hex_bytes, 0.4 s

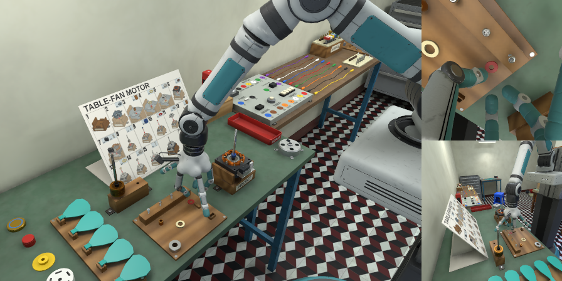R -24 699 746, 0 100 0, 77 -1 63, 28, tips 0 -22 146, 113 -36 129, 13 18 147, -13 17 146, -112 -36 130. Base. Camera 761, 2 57 82, 100 -4 0

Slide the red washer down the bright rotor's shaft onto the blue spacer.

8287CA9BC800800800D34800800800800800800800800800800800800800800800800800800
